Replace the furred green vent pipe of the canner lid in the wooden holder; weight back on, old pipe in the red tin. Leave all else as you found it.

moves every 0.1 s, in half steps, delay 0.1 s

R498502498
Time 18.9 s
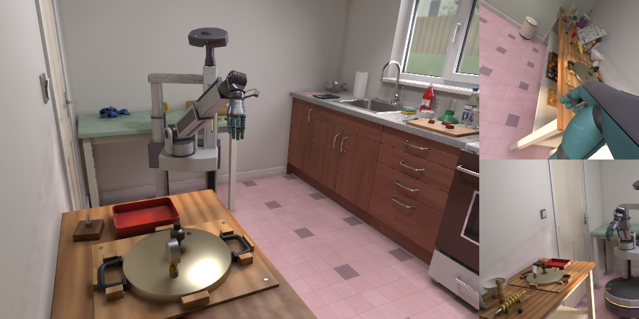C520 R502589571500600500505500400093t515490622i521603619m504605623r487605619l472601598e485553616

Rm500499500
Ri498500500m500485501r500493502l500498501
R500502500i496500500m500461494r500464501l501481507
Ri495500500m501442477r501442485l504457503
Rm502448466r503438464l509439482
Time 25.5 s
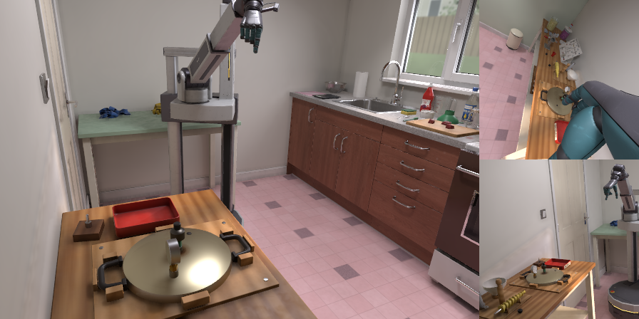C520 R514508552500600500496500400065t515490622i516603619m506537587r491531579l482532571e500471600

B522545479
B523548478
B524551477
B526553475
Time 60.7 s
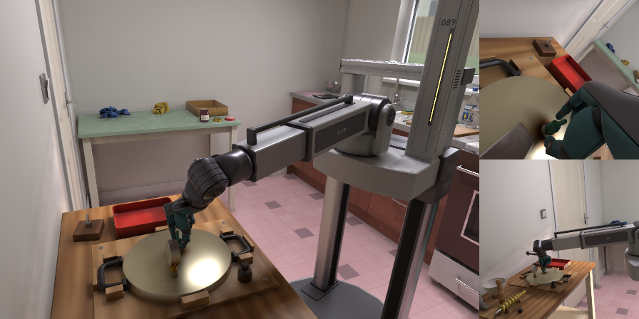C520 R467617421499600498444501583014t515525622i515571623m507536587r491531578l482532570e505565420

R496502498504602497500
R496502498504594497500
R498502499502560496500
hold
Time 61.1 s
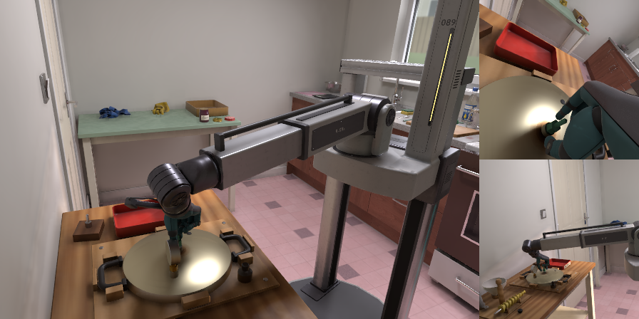C520 R466617421499600500510500599014t515525622i515571623m507536587r491531578l482532570e488565410

hold
hold
R499504502500498500500t500501501i500497500
R498504504500496500500t500505500i501494499
R499504502500494500500t500508500i501494499
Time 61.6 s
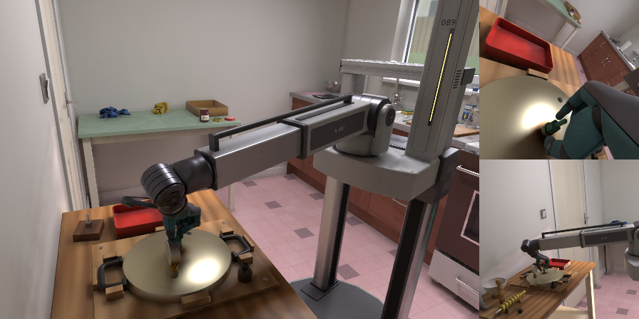C520 R466617421500600500514500599013t515525622i515570623m507536587r491531578l482532570e485565409

R500502500500494500500t500510500
R500502500500494500500t500504500i500496500
R500502500500494500500t500504500i500495500
R500502500500492500500t500500499i500501500
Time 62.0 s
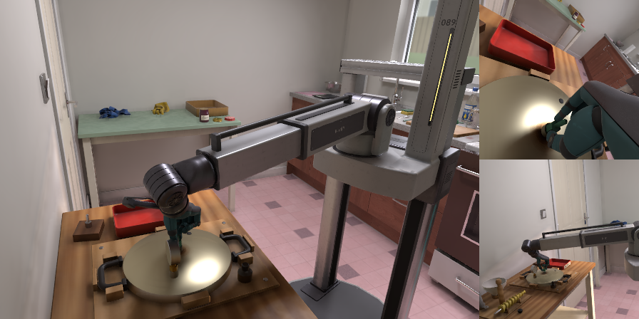C520 R466617422500600500509500600002t515533622i516564622m507536587r491531578l482532570e486565410

R500502500500484500500t501508497i501499499m500500498r500500498l501500499
R499504502500464500500t502515494i502491498m500498496r500499496l501499496
R499504502500444500500t502520492i502485496m500498496l502499496
R499502502499422502500i502486496m500498496r500499496l502500496
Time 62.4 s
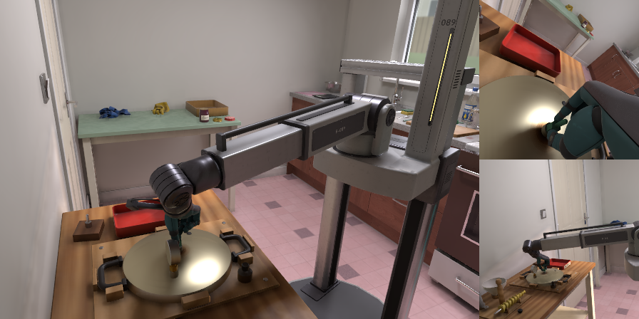C520 R466617422501600500494500600000t516535621i516563622m507536585r491531577l482532569e490565410

R501502503499404502500t502519492i502485495m500498496r500499496l502500496
R501502503500396500500m500498496r500499496l501500496
R501502503500394500500m500499496r500499496l501499496
R500502504499394502500i502485496m500499496r500499496l501499496
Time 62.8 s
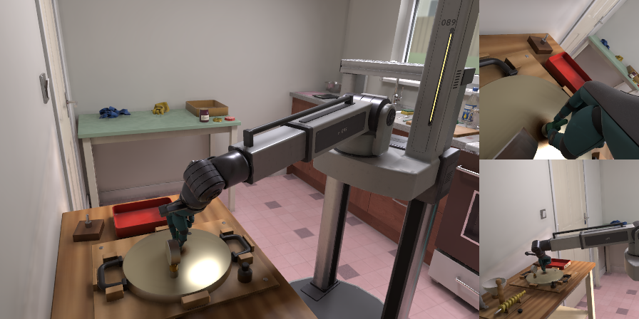C520 R467617422501600500433501575000t516536621i516562622m507533580r491530572l483531563e505565420

R498502504497394501500m500499496r500499496l500500496
R498502504497394501500m500499496r500499496
R498502504497394501500m500499496r500500496
R498502504497396501500
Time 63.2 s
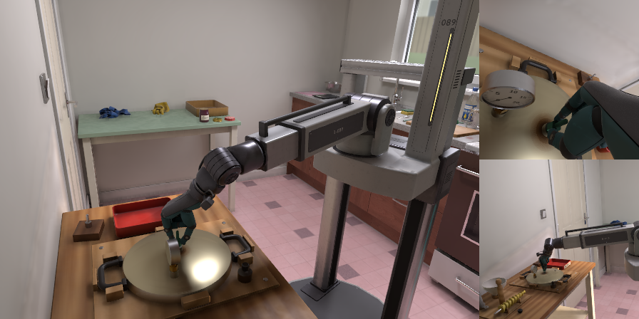C520 R467617422501600501400501504000t516536621i516562622m507532576r492528568l483531558e513565439

R496502503497396501500t501518493i503484495m500500497r500500497l501500499
R496502503497394501500
R496502503497394501500
R496502500496396500500t501517493i502483495m500501498r500501497
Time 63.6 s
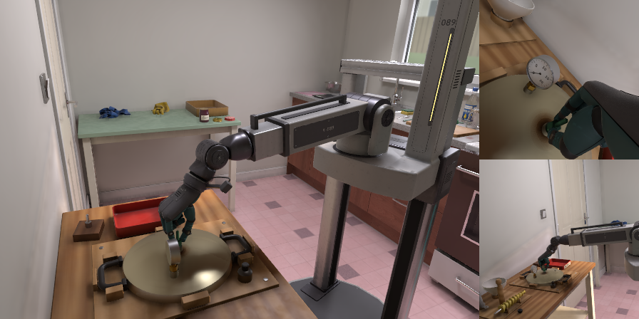C520 R467617422500600502427501432000t516537621i516563622m507532572r492528566l483531556e505565455

R496502500496396498500
R496502500498394499500
R496502498498392499500
R496502498499394497500
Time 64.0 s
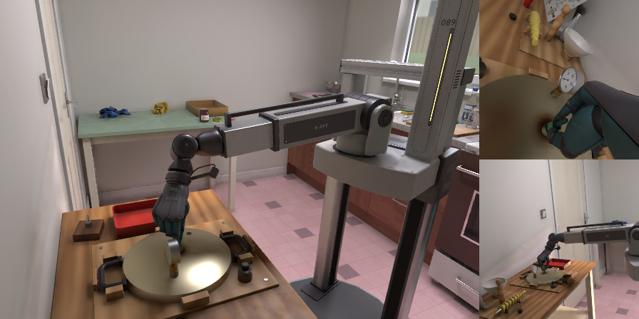C520 R466617422499600501496501400000t516537621i516563622m507532570r492529564l484531556e487565460

R496502498499394497500
R498502499499394497500
R499502497501402498500
R499500497502438496500
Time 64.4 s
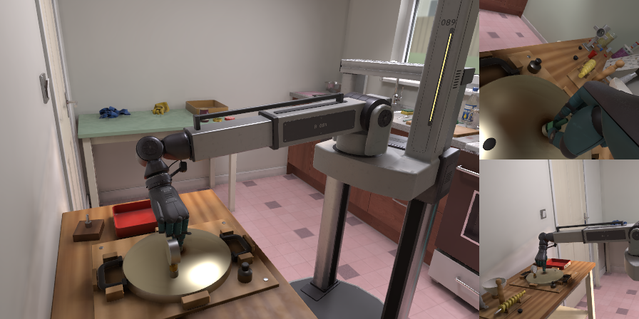C520 R466617422499600500561501421000t516537621i516563622m507532570r492529564l484531556e467565450

hold
R500502500501496498500
hold
hold
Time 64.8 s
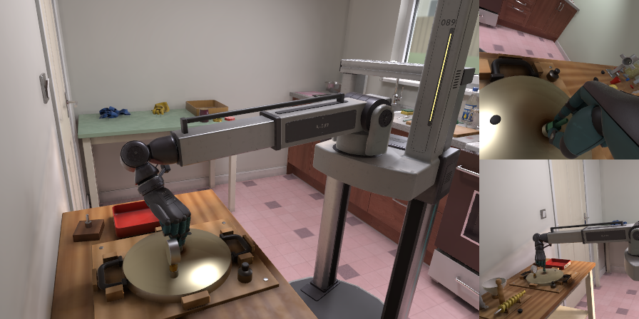C520 R466617422500600500586500448000t515537621i516563622m507532570r492529564l484531556e462565444

R501500498500502500500t501513495i502487497
R502498496500504500500t500504498i501496499r500500499
R502498496500506500500t500500499i500501500r500500499l501500500
R501500498500510500500t500500499r499500500l499500500
